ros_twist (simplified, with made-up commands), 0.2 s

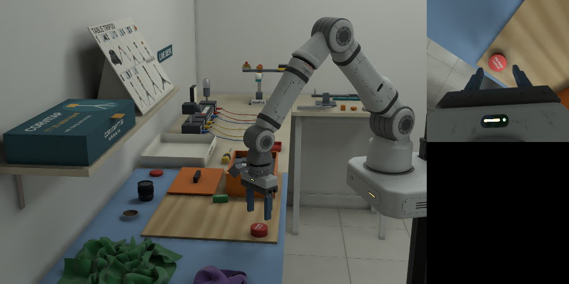R 554 169 82, -1 0 -100, 44 -90 0, 66. Base. Camera 923 1564 743, -16 -94 -29, -98 17 -2

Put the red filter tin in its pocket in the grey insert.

twist: {linear: {x: 0.002, y: 0.004, z: -0.023}, angular: {x: 0.00, y: 0.00, z: 0.00}}
gripper: {position: 0.066}
cmd_vel: {linear: {x: 0.000, y: 0.000}, angular: {z: 0.00}}
